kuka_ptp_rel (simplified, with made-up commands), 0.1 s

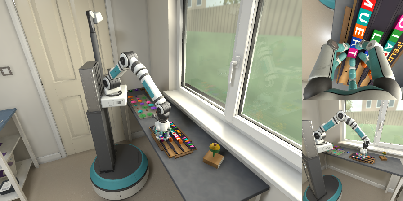R joints 53 46 89 5 55 -33, 407 -427 45, -5 19 -98, 92 -38 -12, 37, tips 0 -26 147, 25 -8 147, 15 21 147, -17 22 146, -25 -8 147. Torso joints 647. Base. Camera 274 -1388 776, 7 90 -42, 99 -10 -6

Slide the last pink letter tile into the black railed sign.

PTP_REL {A1 -0.62, A2 -1.65, A3 2.19, A4 -0.06, A5 -0.45, A6 -0.36}
GRIP(30.6)
SET_thumb({thumb_x 0.0, thumb_y -3.8, thumb_z 1.8})
SET_index({index_x 6.3, index_y -2.4, index_z 2.8})
SET_middle({middle_x 4.4, middle_y 5.0, middle_z 2.8})
SET_ring({ring_x -3.2, ring_y 4.4, ring_z 2.7})
SET_little({little_x -4.5, little_y -2.0, little_z 2.3})
